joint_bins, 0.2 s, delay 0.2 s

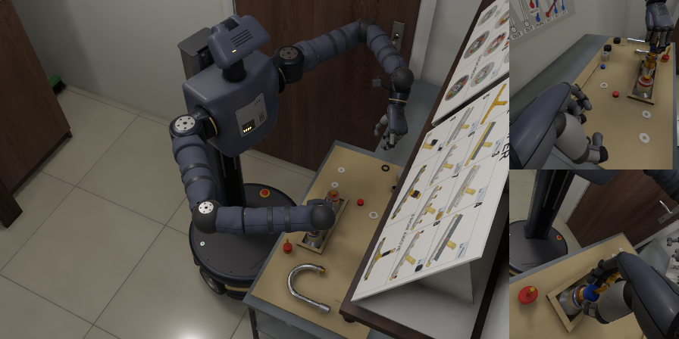R joints 91 32 -88 78 128 -92 -90, 505 -114 98, 0 1 -100, -73 69 1, 26, tips 15 25 124, 24 67 125, 6 66 125, -10 40 66, -21 39 59. L joints 87 80 -81 113 117 -56 8, 457 252 140, -23 -44 -87, -88 47 0, 25, tips 16 -19 106, 16 -75 108, 6 -43 74, -10 -40 66, -21 -39 59. Torso joints 620. Base. Camera 1143 -833 1556, -49 40 -77, 69 73 -7

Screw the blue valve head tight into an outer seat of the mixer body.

128 126 127 125 128 127 127 61 128 129 128 127 130 128 128 130 128 128 128 128 128 128 128 128 128 128 127 129 128 127 67 128 128 128 128 128 128 128 128 128 128 128 128 128 128 128 128 128 128 128
